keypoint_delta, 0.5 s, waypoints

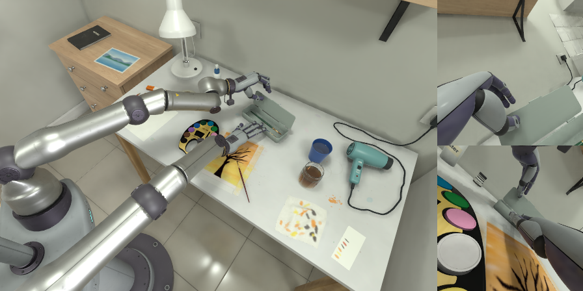R 101 860 595, 39 90 20, 66 -43 62, 34, tips 61 114 82, 33 158 106, 5 171 110, -22 160 106. L 192 714 763, 71 70 7, -62 66 -42, 25, tips 17 -28 136, 24 -70 137, 6 -70 137, -14 -72 134. Camera 1579, 0 82 57, 100 0 0

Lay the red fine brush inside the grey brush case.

R489456431498500504493505498t500500499i500500500m500499501 L465477468503496503497501499t500496500i500500501m500500501r500500500
